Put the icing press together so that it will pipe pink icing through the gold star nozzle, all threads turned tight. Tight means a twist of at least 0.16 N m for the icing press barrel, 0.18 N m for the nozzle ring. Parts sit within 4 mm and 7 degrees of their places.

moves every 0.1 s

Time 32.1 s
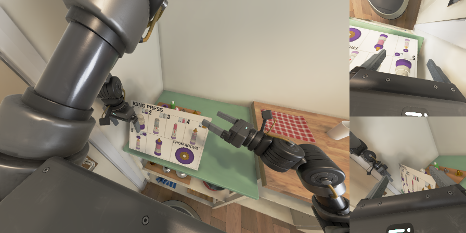C547 R533584324430507571568534565110e622619248 L444612334500600500406500535110e485497319

hold
R500498500 L500498500
R500492500e500492500 L500492500e500492500
R500483500e500484500 L500483500e500483500
R500475499e500476501 L499475500e500476500
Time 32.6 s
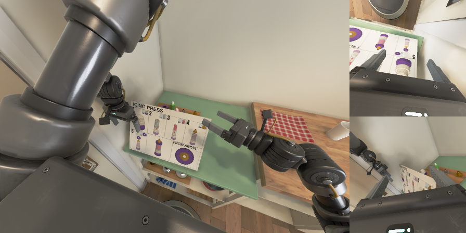C547 R533583324430507571568534565110e622619248 L444611334500600500406500535110e485497318

R499471499e502471504 L499471499e500473497
R499471499e502471504 L500471500e500473497
R500473500e501473502 L500473500e500474498
R500477500e500477499 L500477500e500477501
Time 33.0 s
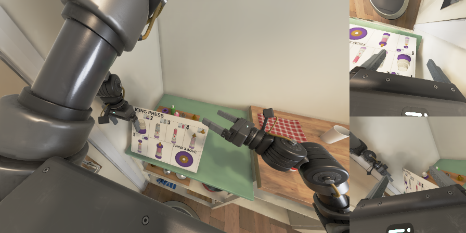C547 R533582324430507571568534565110e622617249 L444610334500600500406500534110e485496318

R500477500e500477500 L500477500e500477500
R500478500e500478499 L500478500e500478501
R500477500e500478499 L500478500e500477500
R500481500e498481496 L500481499e500480503
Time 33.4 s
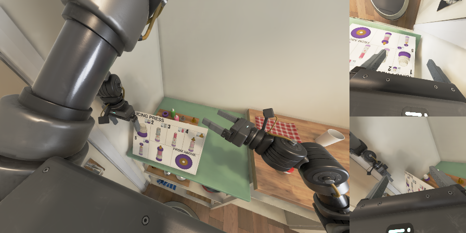C547 R533582324430507571568534565110e622618249 L444610334500600500406500535110e485496318

R500487500e497487494 L500487499e499485505
R500495500
hold
L500500501
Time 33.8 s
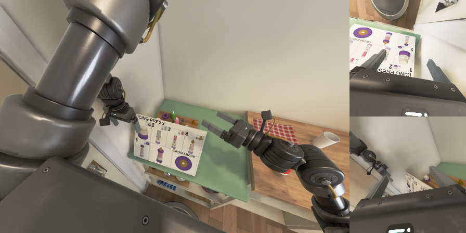C547 R533584324430507571568534565110e621619247 L444612334500600500406500535110e485498319

hold
hold
hold
Le492493499
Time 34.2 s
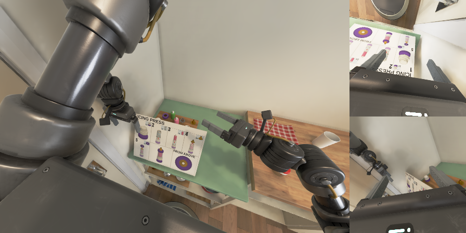C547 R533584324430507571568534565110e621619247 L444612334500600500406500535110e485497319

Le483486498
Le477481497
Le479484497
hold
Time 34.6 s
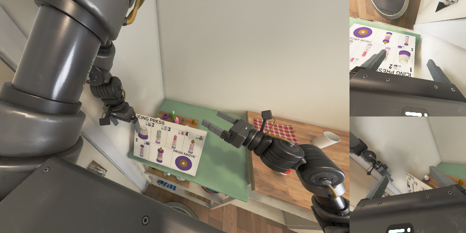C547 R533584324430507571568534565110e622619247 L444612334500600500406500534110e478492318

hold
hold
hold
B500500495
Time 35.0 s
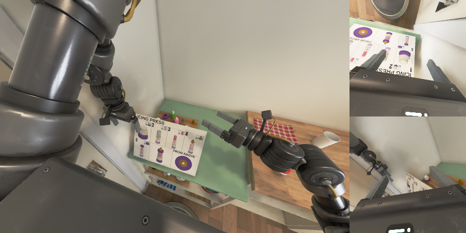C547 R533584324430507571568534565110e621619247 L444612334500600500406500535110e476491318

B500500485
B500500470
R502500499 B500500456
L503499499 B500500445
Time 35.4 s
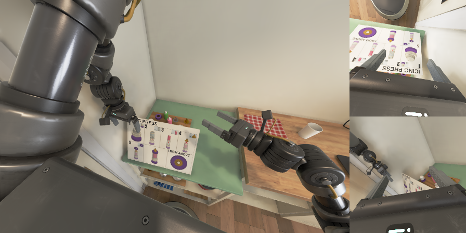C547 R534584324430507571568533565110e621619250 L444612334500600500406500535110e475491317

L503499500 B500500435
B500500428
R501499499 L501500500 B500500426
B500500424
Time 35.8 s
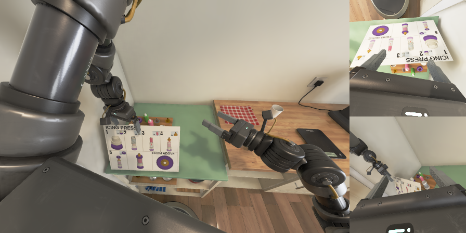C547 R534584324430507571568534565110e621619251 L444612334500600500406500535110e474491317

B500500425
B500500429
B500500438
R499500500 B500500448
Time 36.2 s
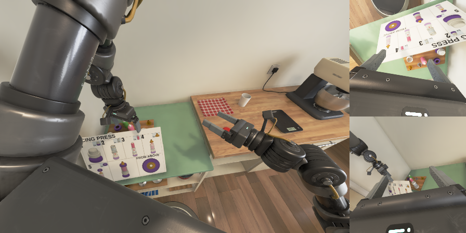C547 R534584324430507571568534565110e621619250 L444612334500600500406500535110e475491318

L498500499 B500500459
R497500500 B500500473
B500500487
R497500501 L498500500
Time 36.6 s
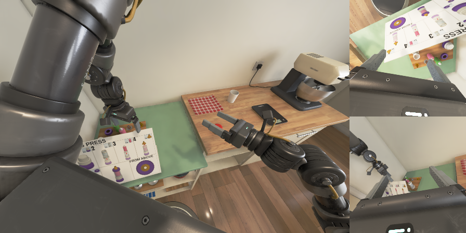C547 R533584324430507571568534565110e621619247 L444612334500600500406500535110e477491318

hold
hold
hold
hold
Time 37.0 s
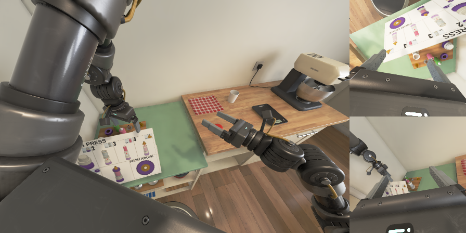C547 R533584324430507571568534565110e621619247 L444612334500600500406500535110e477491318

L500488501500504500495
L497480506500508500487
L492488520500513500500
L487507533500516500488e494516521
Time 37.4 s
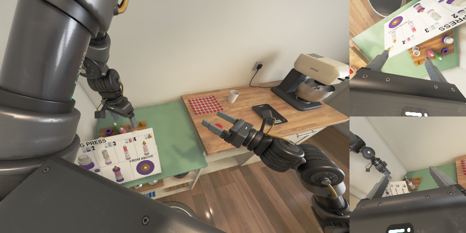C547 R533584325430507571568533565110e621619248 L442607339500600500411500546091e476488316

L484526541500518500500e494535538
L484539542500518500491e498549544
L486546538500518500500e497553542
L487548532500518500495e499558539
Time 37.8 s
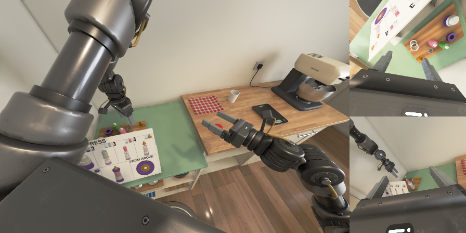C547 R533584324430507571568534565110e621619247 L437622353500600499425501566075e474504330

L489550527501519500500e502562534
L490552523501519500500e502564529
L492556519501519500500e498562524
L494557516501518500500e501562518
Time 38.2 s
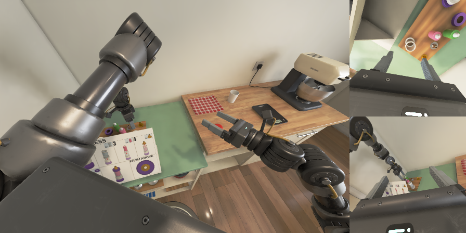C547 R533584325430507571568534565110e621619248 L433642362500600499444500583075e474528342

L496557511501517500500e502562513
L498553506501516500500e506563507
L499543502501514500500e505551503
L500531499501510500500
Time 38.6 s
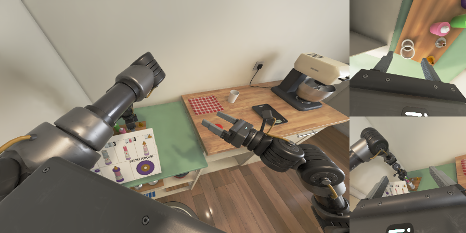C547 R533584324430507571568534565110e621619247 L432661365500600500461500592075e476551346

L500519499501506500500
L500511500500503500500
L500505500500502500500
L500502500
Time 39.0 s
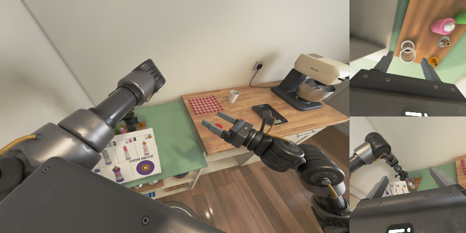C547 R533584324430507571568534565110e621619247 L432665365500600500466500594075e475556346

hold
hold
L500509499500500500495
L500518500500499500491
L500526500e499524499
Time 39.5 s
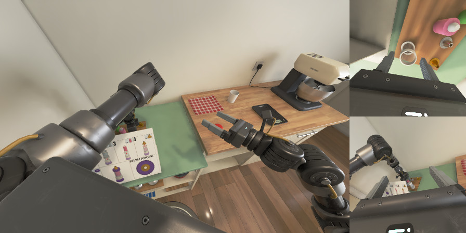C547 R533584325430507571568534565110e621619248 L432670365500600500465500594065e475559346

L500526501501500499494e501530497
L500524500
L500520500
L500514500
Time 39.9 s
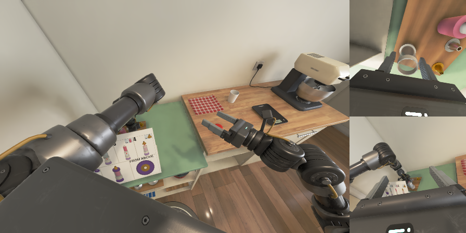C547 R533584324430507571568534565110e621619248 L432678365501600500465500594062e474568345

L500508499
L500503500
hold
hold
L500500500500500500474
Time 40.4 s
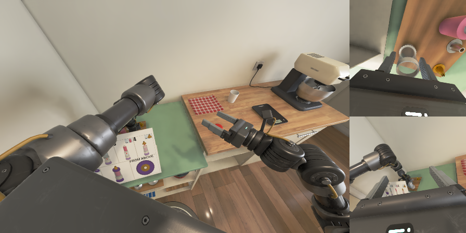C547 R533584324430507571568534565110e621619248 L432680365500600500465500594062e474570345

hold
hold
hold
hold
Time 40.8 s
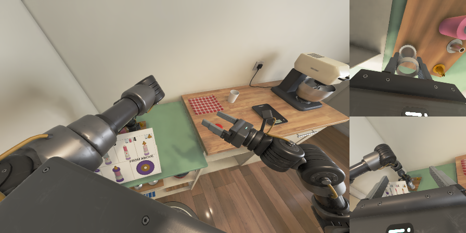C547 R533584324430507571568534565110e621619248 L432680365500600500465500594045e474570345

hold
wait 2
L493491499500507500500
L485483497500515500500
L470477495500525501500
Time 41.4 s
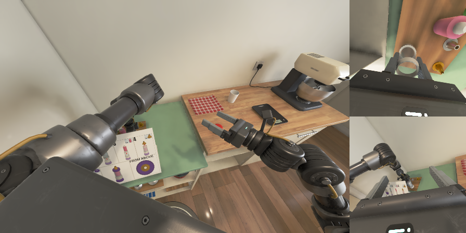C547 R533584324430507571568534565110e621619248 L429676364500600500478500597045e473569346

L458477494500531500500
L448478493500534500500
L445480492500535500500
L444481491500536500500
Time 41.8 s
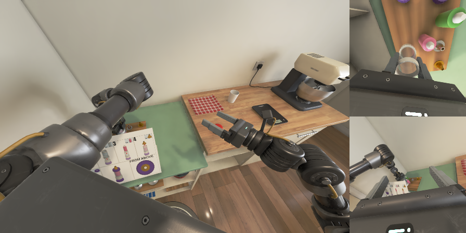C547 R533584324430507571568534565110e622619248 L410668361500600500523500597045e463568349

L445482492500536500500
L444482492500536501500e453496507
L445484491500536501500e450490506
L447486492500534500500e448486504
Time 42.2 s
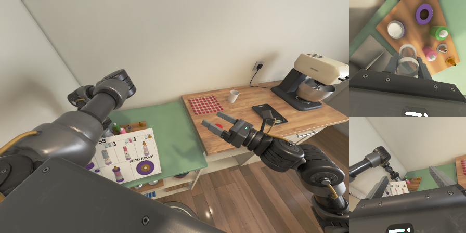C547 R533584325430507571568534565110e621619247 L388661359500600500566500576045e445567352

L450490492500532500500e451490501
L460495494500526500500e462497498
L471500495500519501500
L485504498500512501500
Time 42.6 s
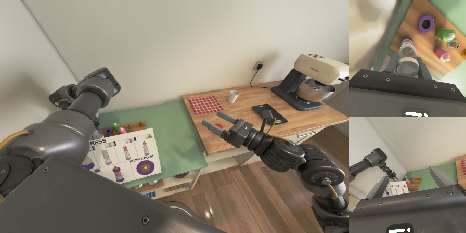C547 R533584324430507571568533565110e622619248 L374660356500600500586500551045e430565352

L494505499500507501500
L500503500500504500500
hold
L500500500
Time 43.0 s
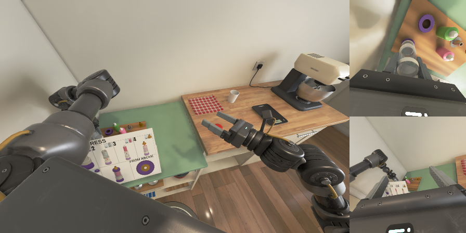C547 R533584324430507571568534565110e621619247 L373661356500600500589500547045e428567352

hold
hold
L500504500
L501508500
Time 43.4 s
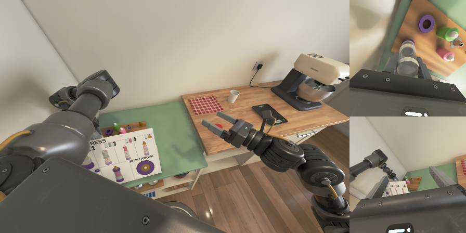C547 R533584325430507571568534565110e621619248 L373662357500600500588500547045e428567352

L501511500
L500511500
L500510500
L500508500500503500500
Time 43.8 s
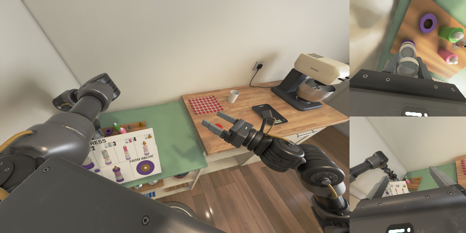C547 R533584324430507571568534565110e621619247 L373666357500600500589500547045e427570351

L500504500500521500500
L500503499500541500500e501507499
L500503500500555500500e502507499
L500503500500558500500e500502500
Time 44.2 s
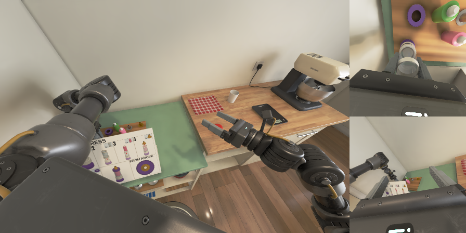C547 R533584325430507571568534565110e621619248 L373666357500600500600500495045e427572351

L500503500500559500500e502505499
L500503500500558500500e500500500
L500503500500558500500
L500503500500558500500e499500500
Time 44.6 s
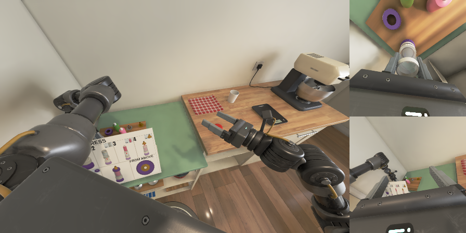C547 R533584325430507571568534565110e621619248 L373666357500600500568500427045e427573351

L500503500500559500500e499501500
L500503500500558500500e499499500
L500503500500558499500e500504499
L500503500500558499500e498500500
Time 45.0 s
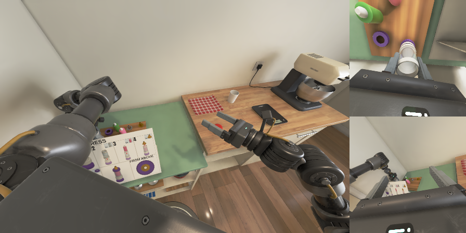C547 R533584325430507571568534565110e621619248 L373667357500600500499500400045e428573351

L500503500500559500500e500503500
L500503500500559500500e499501500
L500503500500559500500e500504499
L500503500500558499500e498502499
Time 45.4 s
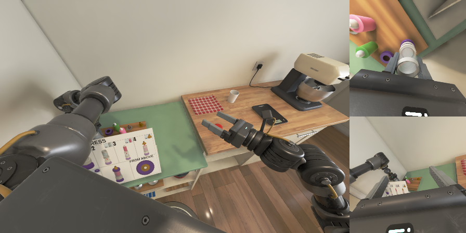C547 R533584325430507571568534565110e621619248 L373667357500600500429500430045e428573351

L500503500500558500500
L500503500499555500500e502511498
L500503500499537500500
hold
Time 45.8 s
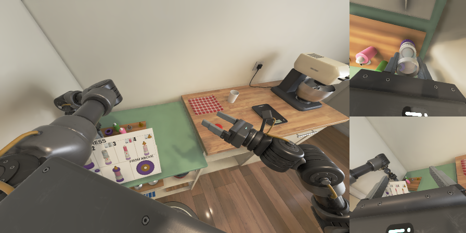C547 R533584325430507571568534565110e621619248 L373667357500600500402500482045e428576350

L500503500500504500500
hold
hold
hold
L500502500499490500510
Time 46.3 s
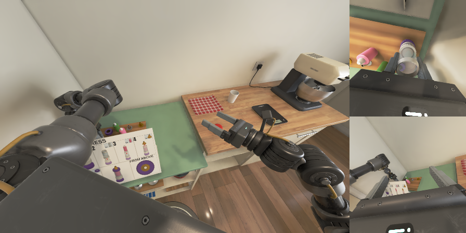C547 R533584325430507571568534565110e621619248 L373667357500600500401500483045e428576350

L500502500499470500500
L500501500500453500500
L500499501500446500500
L501497500500445500500
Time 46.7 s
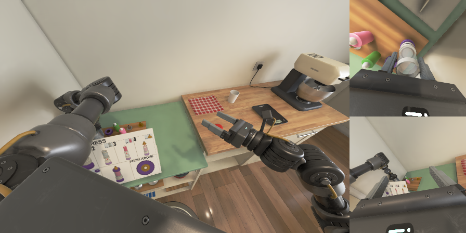C547 R533584324430507571568534565110e621619247 L373667356500600500422500437055e428573351

L501497500500445500500
L500498499500445500500
L500499500500445500500
L500500500500445500500
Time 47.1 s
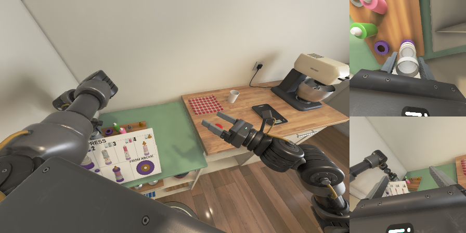C547 R533584325430507571568534565110e621619247 L373667357500600500485500401055e425567351

L500500500500445500500
L500500500500446500500
L501499500500445500500
L500499500500446500500
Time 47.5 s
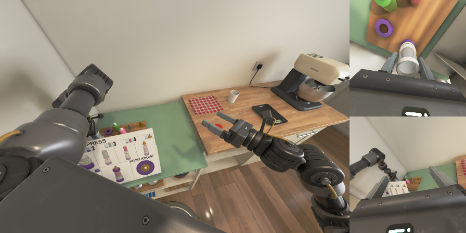C547 R533584325430507571568534565110e621619247 L373667357500600500555500416055e422562352

L500499500500445501500
L500500500500446501500
L500500500500445500500
L500500500500445500500
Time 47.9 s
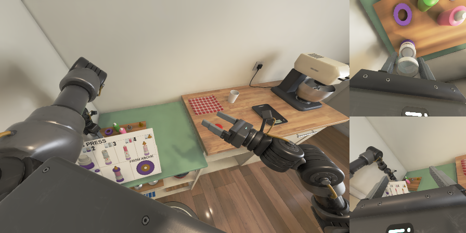C547 R533584324430507571568534565110e621619247 L373667357500600500597500475055e419556351

L500500499500446500500
L500500500500445500500
L500500499500445500500
L500499500500445500500
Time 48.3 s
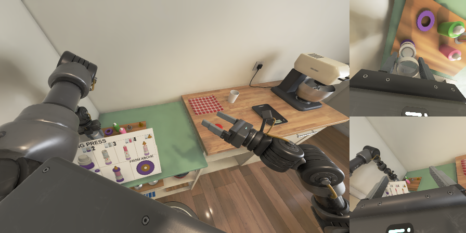C547 R533584324430507571568534565110e621619247 L373667357500600500589500546055e414551350

L500499500500467500479
L500500500500506500500
L500500500500539501500
L500500500500553501500
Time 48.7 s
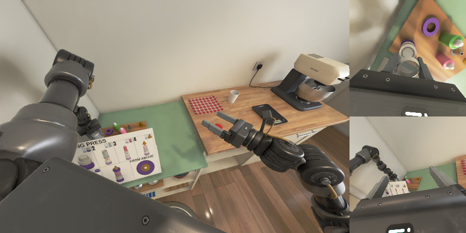C547 R533584325430507571568534565110e621619248 L373667357500600500586500552045e414550350

L500500500500556500500
L500501500500555500500
L500502499500555500500
L500502500500555500500
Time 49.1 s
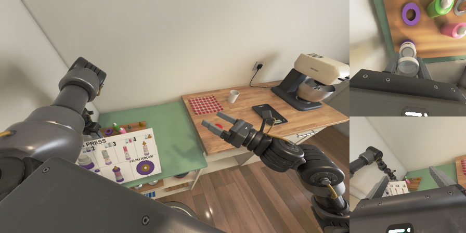C547 R533584325430507571568534565110e621619247 L373667357500600500598500480044e420557351

L500503500500555500500
L499503500500555500500
L499503500500555500500
L499503500500555500500
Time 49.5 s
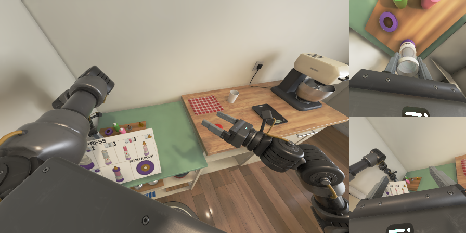C547 R533584325430507571568534565110e621619248 L373667357500600500560500420044e423565352

L500503500500555500500
L500503500500555500500
L499503500500555500500
L499503500500555500500
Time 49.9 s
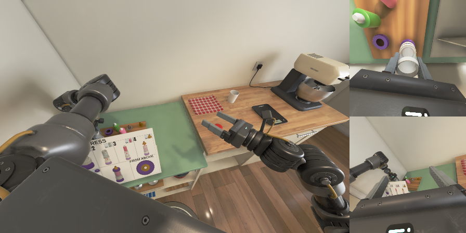C547 R533584325430507571568534565110e621619248 L373667357500600500490500401044e427572351

L499503500500555500500
L499503500500555500500
L499503500500555501500
L500503501500555501500
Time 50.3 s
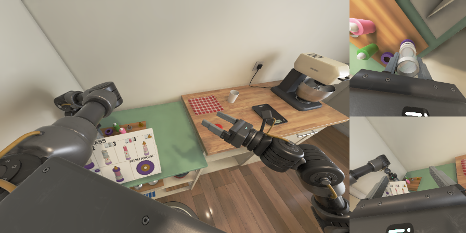C547 R533584325430507571568534565110e621619248 L373667357500600500426500433044e429579350

L499503501500556500500
L499503501500544500500
L499503500500524500500
hold
